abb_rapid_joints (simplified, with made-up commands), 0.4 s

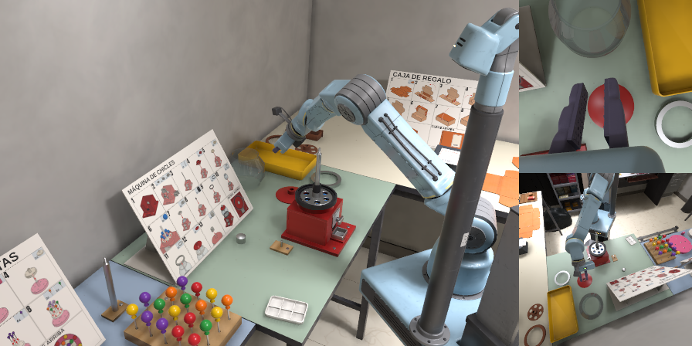R joints -47 44 -45 96 78 37 80, 682 228 188, 58 30 -76, 60 -78 15, 19. Torso joints 510. Base. Camera -616 843 918, 80 -33 -50, -38 -92 0
MoveAbsJ [-46.9,44.5,-44.7,95.8,77.9,37.1,79.7], v10, fine, tool0;
g_MoveTo 19.0;
Set_torso [509.6];
Set_base [0.0,0.0,0.0];

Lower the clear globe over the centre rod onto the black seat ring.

MoveAbsJ [-51.7,59.6,-58.1,79.1,65.3,36.1,118.2], v200, fine, tool0;
